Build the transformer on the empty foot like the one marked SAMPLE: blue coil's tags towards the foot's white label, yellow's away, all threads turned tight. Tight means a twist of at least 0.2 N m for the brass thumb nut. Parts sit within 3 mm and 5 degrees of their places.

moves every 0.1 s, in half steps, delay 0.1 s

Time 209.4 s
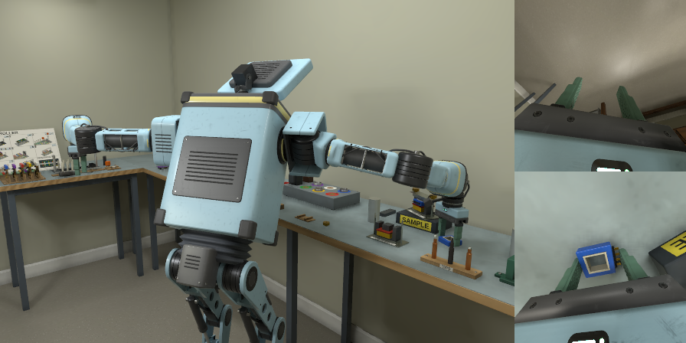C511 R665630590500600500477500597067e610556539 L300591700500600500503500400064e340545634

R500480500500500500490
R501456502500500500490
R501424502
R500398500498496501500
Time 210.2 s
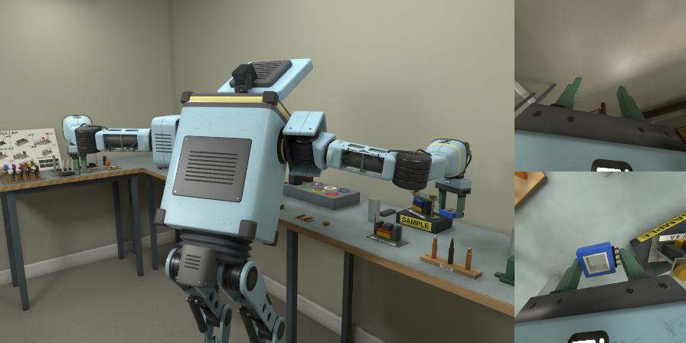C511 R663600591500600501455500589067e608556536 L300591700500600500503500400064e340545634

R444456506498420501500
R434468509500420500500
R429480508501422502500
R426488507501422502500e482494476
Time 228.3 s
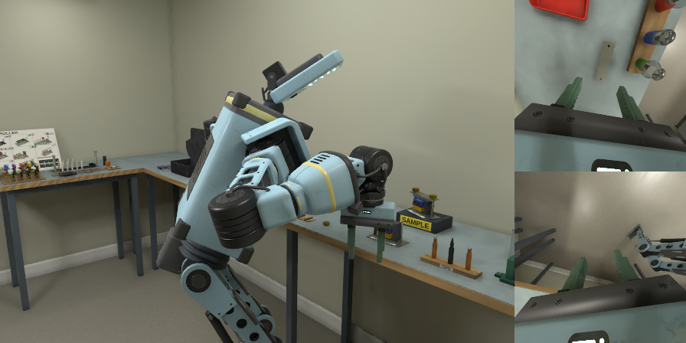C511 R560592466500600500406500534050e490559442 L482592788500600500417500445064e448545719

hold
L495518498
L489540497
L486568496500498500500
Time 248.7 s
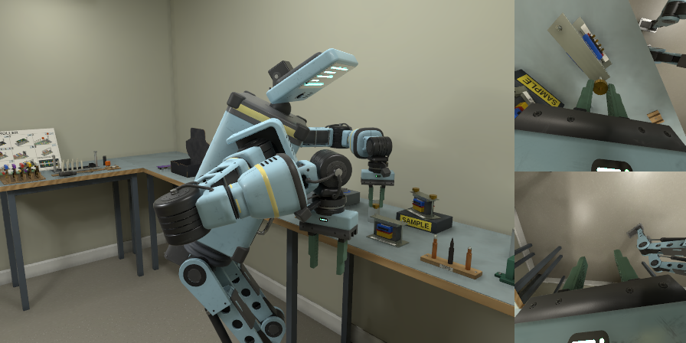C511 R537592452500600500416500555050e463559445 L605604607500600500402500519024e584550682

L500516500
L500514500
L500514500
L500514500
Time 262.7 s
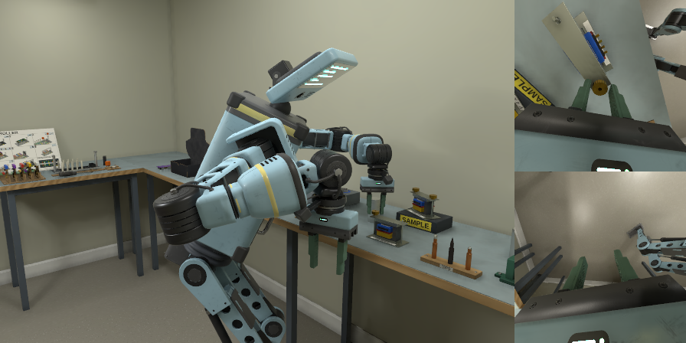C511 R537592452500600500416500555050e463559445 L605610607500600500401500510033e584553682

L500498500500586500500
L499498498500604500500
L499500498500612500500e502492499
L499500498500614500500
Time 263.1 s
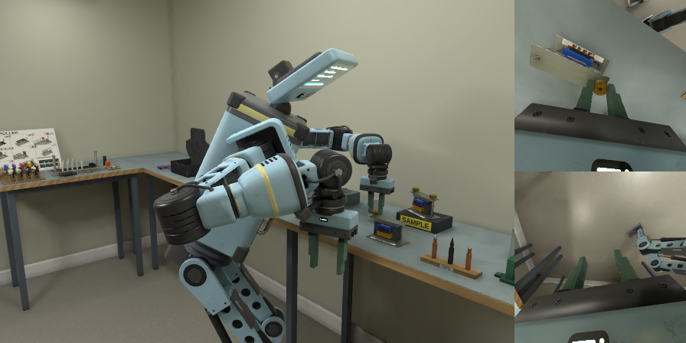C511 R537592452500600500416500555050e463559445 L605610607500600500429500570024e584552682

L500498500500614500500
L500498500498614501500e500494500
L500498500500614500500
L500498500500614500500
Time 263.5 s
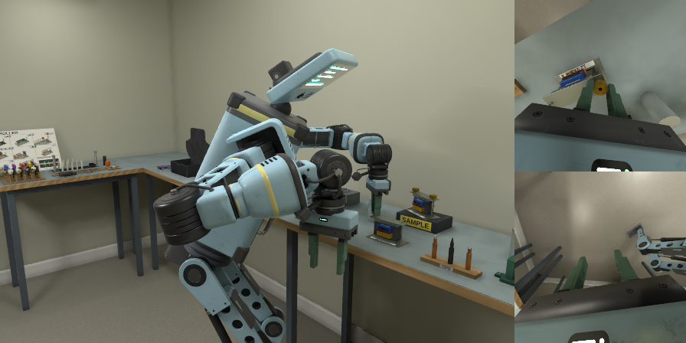C511 R537592452500600500416500555050e463559445 L605610607500600500506500600024e585550682

L500498500498614501500e500494500
L498498501500614500500
L498498501500614500500
L498498501500614500500e500494500
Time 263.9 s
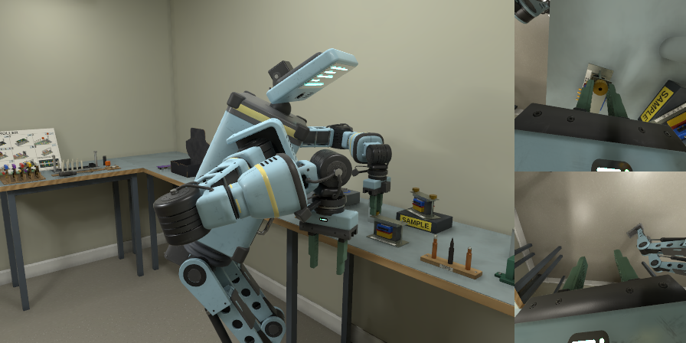C511 R537592452500600500416500555050e463559445 L605610607500600500585500552024e585550682

L500498500500614500500
L500498500500614500500
L501498502500614500500e500492500
L501500502501612502500
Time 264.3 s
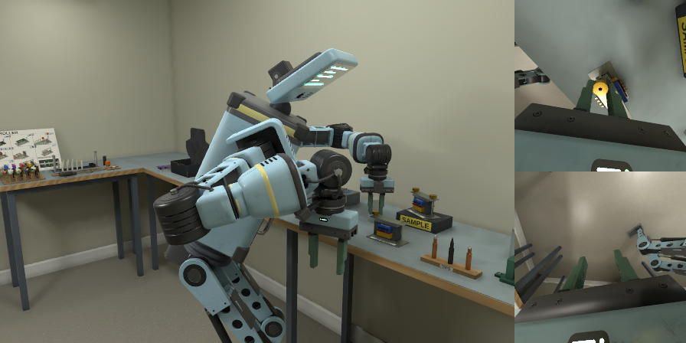C511 R537592452500600500416500555050e463559445 L605610607500600500598500480024e585549681

L500500500500612500500
L500500500500614500500e500494500
L500500500501614502500
L500498500500614500500
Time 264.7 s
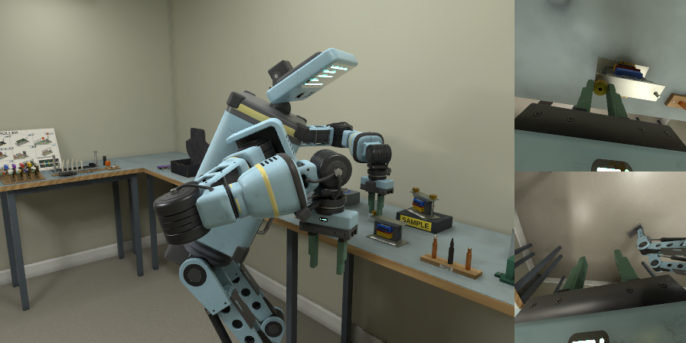C511 R537592452500600500416500555050e463559445 L605610607500600500550500413024e585548681

L500498500500614500500
L500500500500614500500e502492499
L500500500500614500500
L502500499500614500500
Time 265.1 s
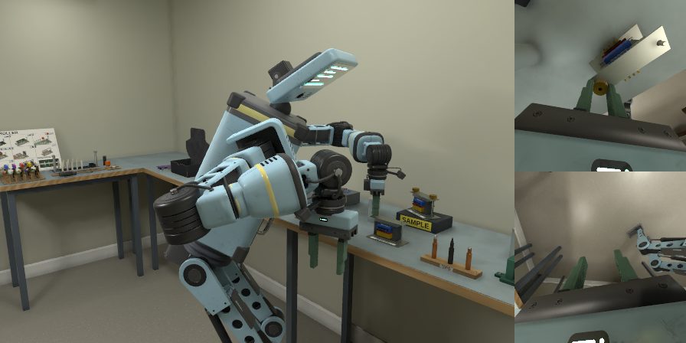C511 R537592452500600500416500555050e463559445 L605610607500600500468500405024e585547682

L502498499500614500500
L501498497500606500500e501492497
L499498498500566500500
L499498498500524500500
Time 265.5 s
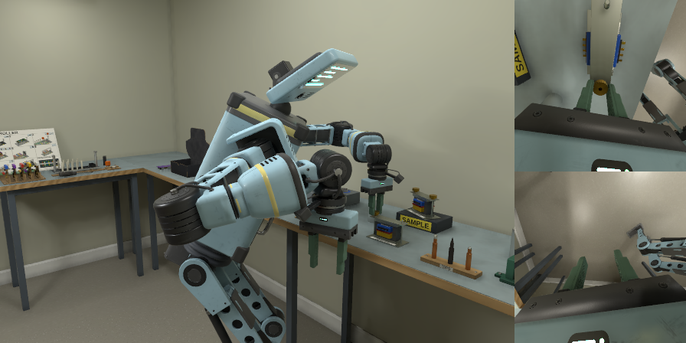C511 R537591453500600500416500555050e463559445 L605611607500600500410500456024e585547681

hold
hold
L499498498500480500510
L499498498500458500509
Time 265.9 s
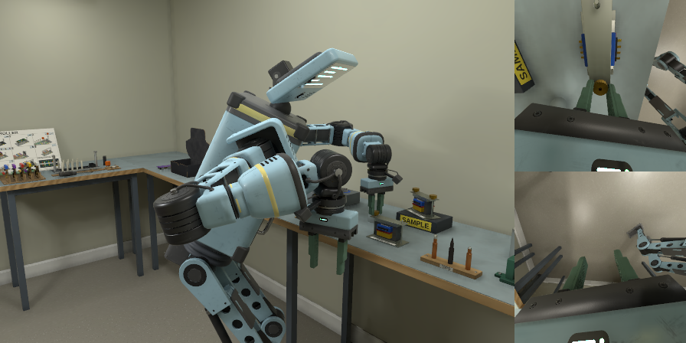C511 R537592452500600500416500555050e463559445 L605610607500600500411500455030e585546681

L500500500500426500500
L500502500500398500500e500502500
L500500500500386500500
L500500500500386500500
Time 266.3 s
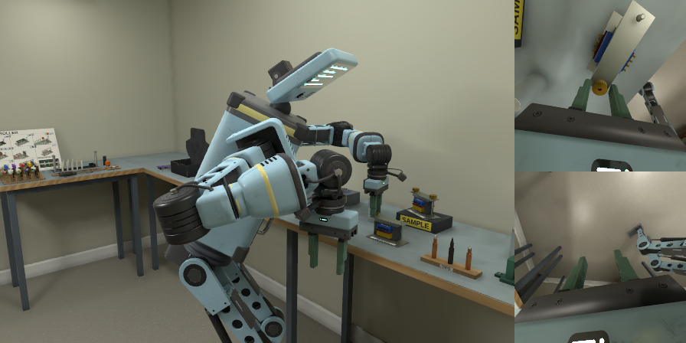C511 R537592452500600500416500555050e463559445 L605610607500600500459500409033e585547681

L500500500500386500500e500502500
L500500500500384500500
L500500500500384500500e500500500
L500500500500384500500
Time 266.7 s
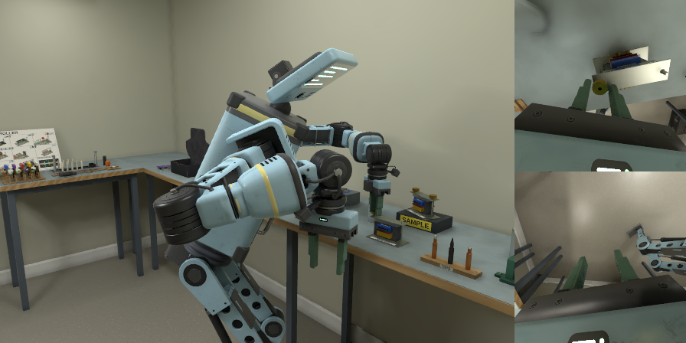C511 R537592452500600500416500555050e463559445 L605610607500600500543500409033e585548681

L500500500500386500500
L500502500500386500500e500502500
L500500500500384500500
L500498500500384500500
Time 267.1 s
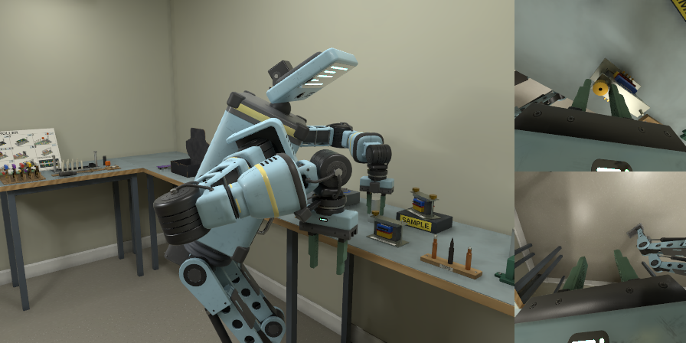C511 R537592452500600500416500555050e463559445 L605610607500600500593500463033e585548682

L500500500500384500500e500504500
L500500500500384500500
L500500500500386500500e500500500
L500500500500386500500
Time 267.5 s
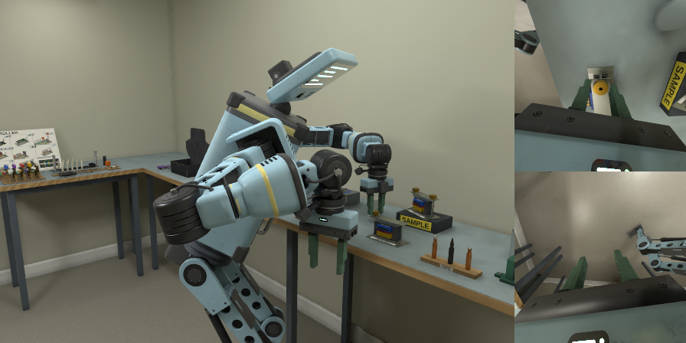C511 R537592452500600500416500555050e463559445 L605610607500600500583500556033e585549682

L500500500500384500500
L500502500501384502500e500506500
L500500500500384500500
L500500500500386500500e500500500
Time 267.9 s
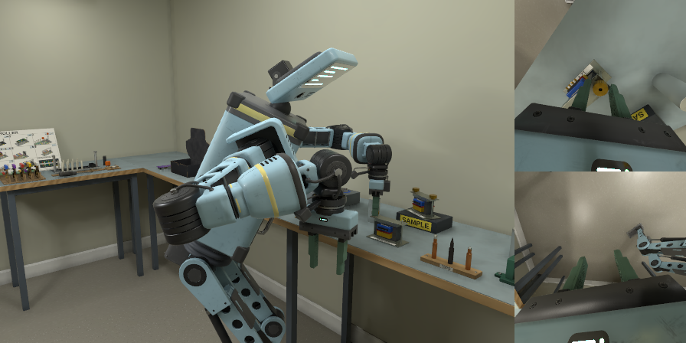C511 R537592452500600500416500555050e463559445 L605610607500600500511500599033e585551681

L500500500500384500500
L500500500500384500500
L500500500500386500500e500504500
L501500502500386500500
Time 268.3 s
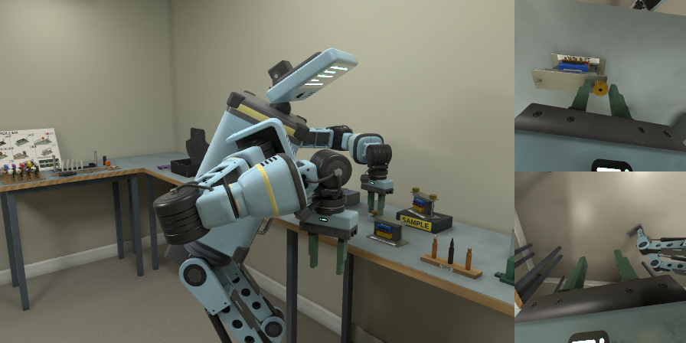C511 R537592452500600500416500555050e463559445 L605610607500600500432500573033e585551681

L500500500500384500500
L500500500500392500500e500504500
L500500500500432500500
hold
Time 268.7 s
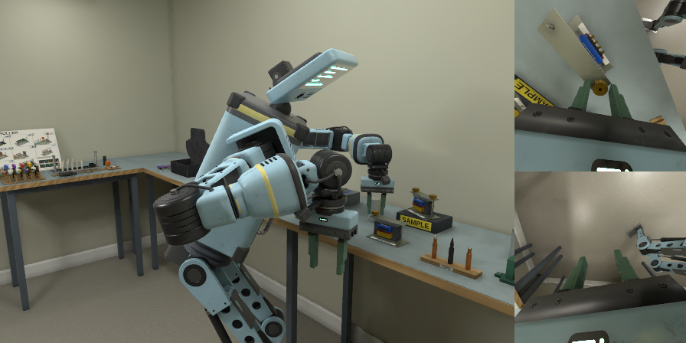C511 R537592452500600500416500555050e463559445 L605610607500600500401500512033e584552682

L500500500500496500500
hold
hold
L499500498500530500467
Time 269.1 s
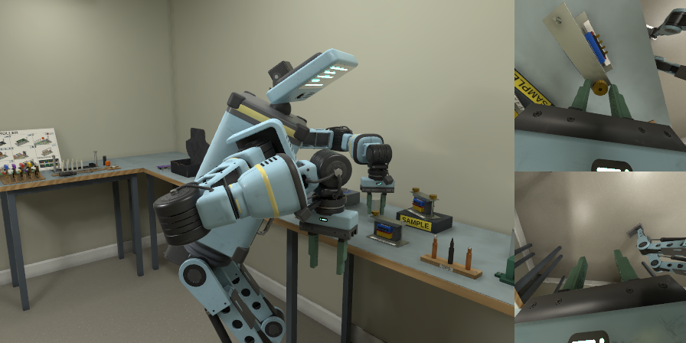C511 R537592452500600500416500555050e463559445 L605610607500600500400500507033e584552682

L499500498500560500500
L500500500500586500500
L500500500500604500500e500490500
L500500500500612500500
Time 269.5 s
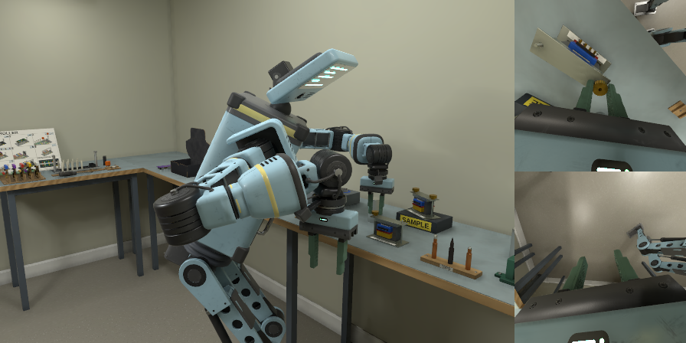C511 R537592452500600500416500555050e463559445 L605610607500600500422500563024e584552682

L500500500500612500500
L500500500500614500500e501494502
L500500500500614500500
L500500500498614501500
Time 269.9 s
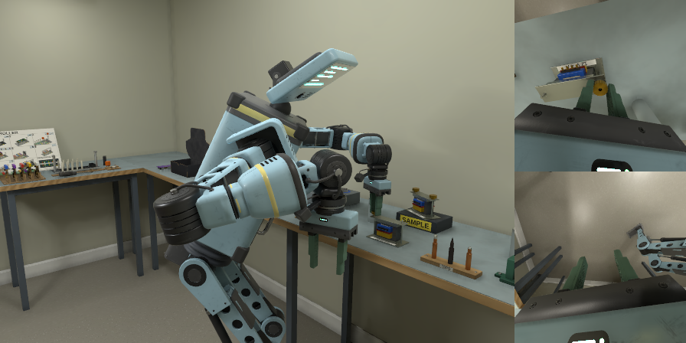C511 R537592452500600500416500555050e463559445 L605610607500600500495500600024e585551682

L500500500498614501500e500494500
L500500500500614500500
L500500500498614501500
L499500498498614501500e500494500
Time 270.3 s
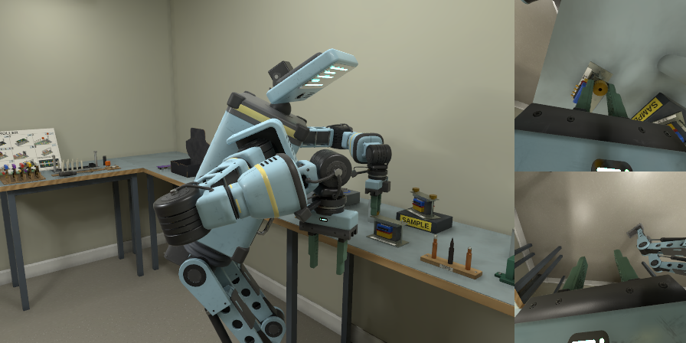C511 R537592452500600500416500555050e463559445 L605611607500600500572500569024e585550682

L499500498500614500500
L499500498500614500500
L499500498500614500500e500496500
L499500498500614500500
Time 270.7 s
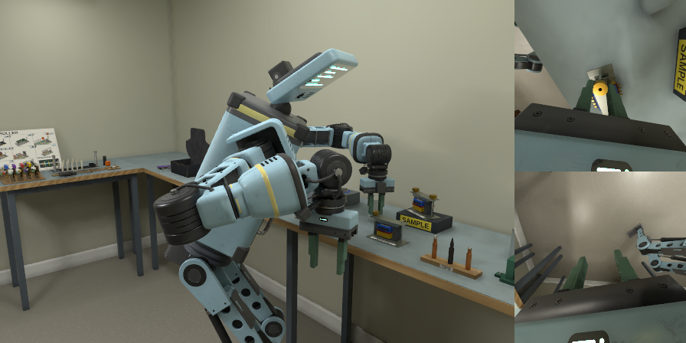C511 R537592452500600500416500555050e463559445 L605611607501600500600499491024e585549682

L499500498500614500500
L499500498501614502500e502494499
L499500498501614502500
L499500498501614502500
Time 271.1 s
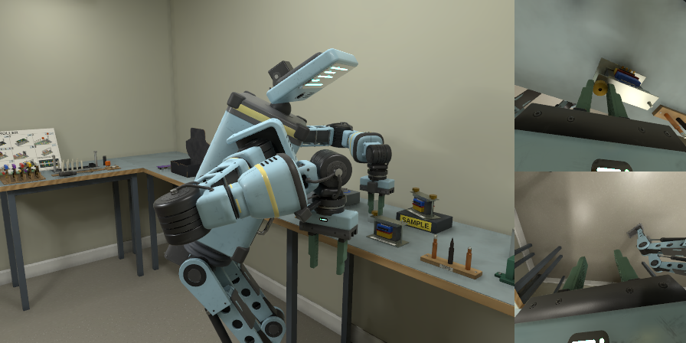C511 R537592452500600500416500555050e463559445 L605611607501600500567500426024e585548682

L499500498501614502500e501494497
L499500498501614502500
L499500498500614500500
L499500498500614500500e502496499
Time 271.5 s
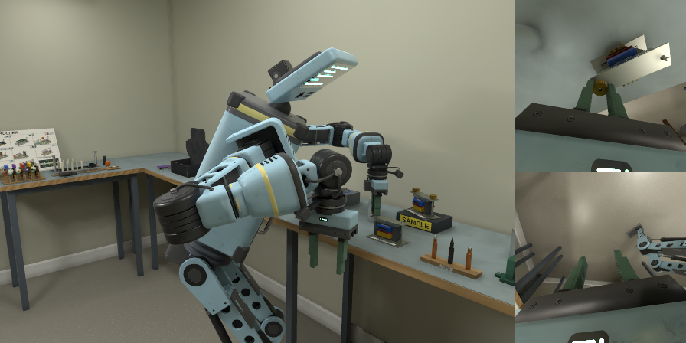C511 R537592452500600500416500555050e463559445 L605611607500600500478500403024e585547681

L497500499500614500500
L497500499500614500500
L500500500500606500500e501496497
L500500500500566500500
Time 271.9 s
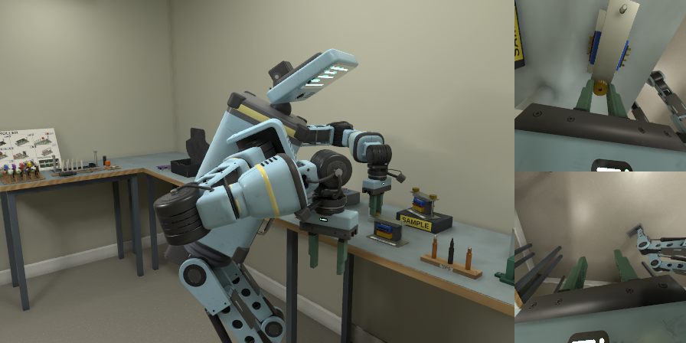C511 R537592452500600500416500555050e463559445 L605611607500600500418500443024e585547681

L500500500500524500500
hold
hold
L500500500500482500510
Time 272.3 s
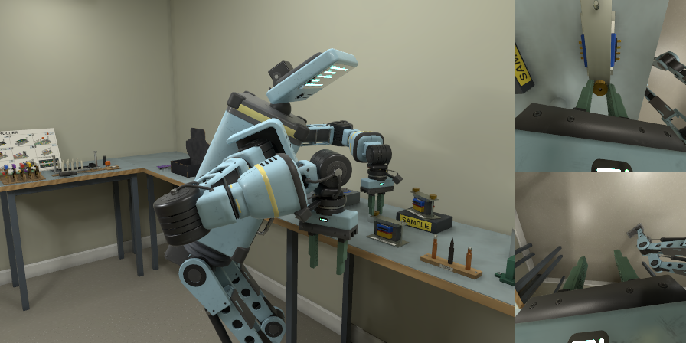C511 R537592452500600500416500555050e463559445 L605611607500600500408500460024e585546681

L500500500500458500508
L500500500500426500500
L500500500500398500500e500500500
L500500500500386500500
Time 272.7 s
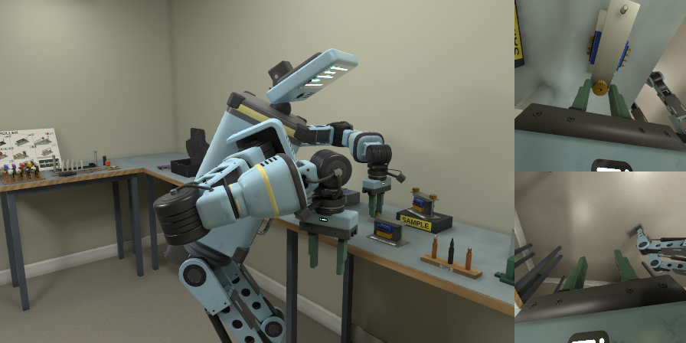C511 R537592452500600500416500555050e463559445 L605611607500600500432500427032e585547681

L500498500500384500500
L498500501501384502500e500502500
L500500500500386500500
L500500500500386500500
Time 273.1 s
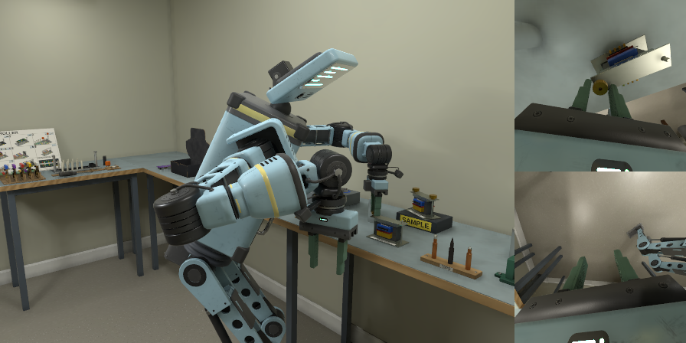C511 R537592452500600500416500555050e463559445 L605611607500600500511500401032e585548682

L500500500500384500500e500500500
L500500500500384500500
L500500500500384500500
L500500500501384502500e501502497
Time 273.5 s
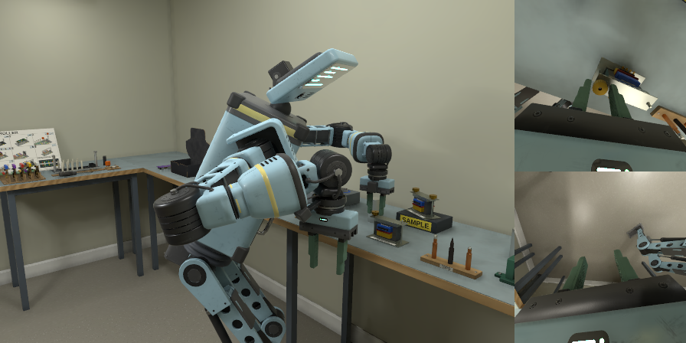C511 R537592452500600500416500555050e463559445 L605610607500600500589499454032e585549682

L500500500501386502500
L500500500500386500500
L500502500502384499500e500504500
L500500500502384499500
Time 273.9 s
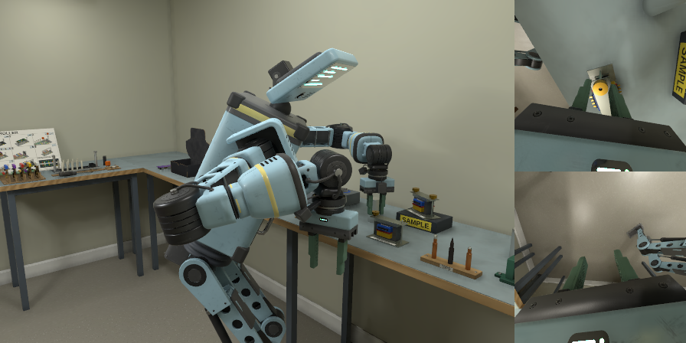C511 R537592452500600500416500555050e463559445 L605611607500600500596500527032e585549682

L500500500500384500500
L500500500500384500500e500502500
L500500500500386500500
L500500500500386500500
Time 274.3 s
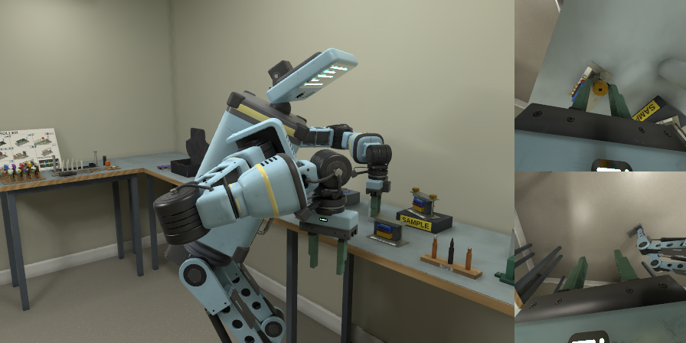C511 R537592452500600500416500555050e463559445 L605610607500600500532500595032e585550681

L500500500500384500500e500504500
L500500500500384500500
L500500500500384500500
L500500500500384500500e500504500
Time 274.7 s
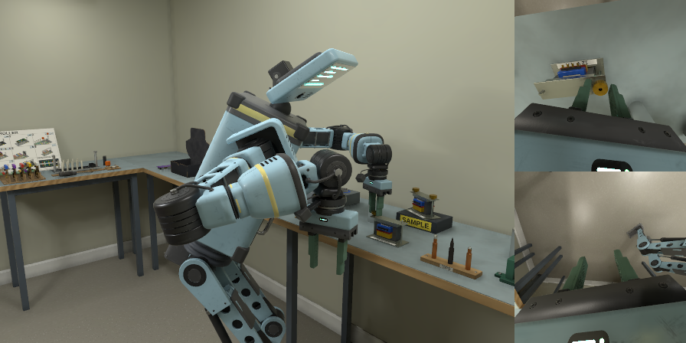C511 R537592452500600500416500555050e463559445 L605611607500600500458500591032e585551682

L500500500500384500500
L500500500500386500500
L500500500500394500500e498504501
L500500500500432500500
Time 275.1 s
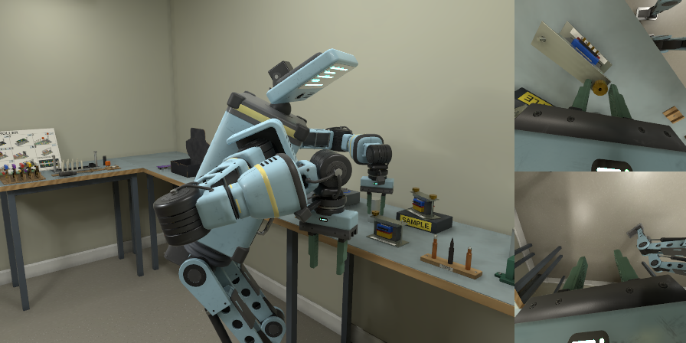C511 R537592452500600500416500555050e463559445 L605611607500600500402500519032e584553682

hold
L500502500500496500500
L500500500
hold
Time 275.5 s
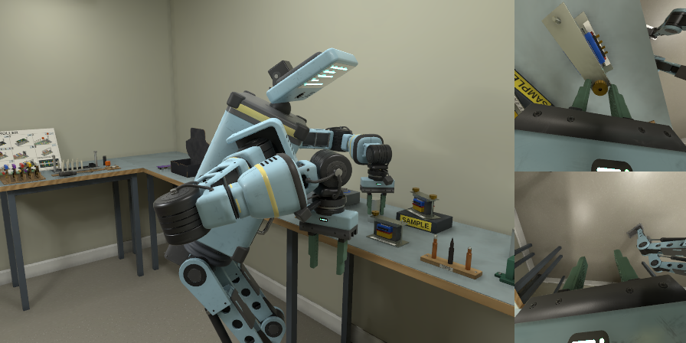C511 R537592452500600500416500555050e463559445 L605611607500600500400500507032e584553682

L500500500500506500467
L500500500500528500500
L500500500500556500500
L500500500500584500500
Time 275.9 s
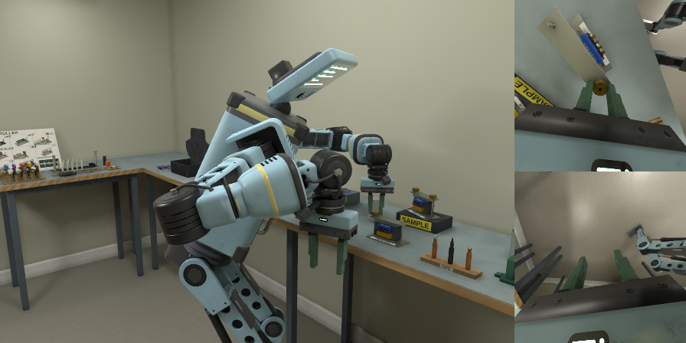C511 R537592452500600500416500555050e463559445 L605611607500600500404500529025e584553682

L500500500500604500500e502490499
L500500500500612500500
L500500500500614500500
L500500500500614500500e502492499
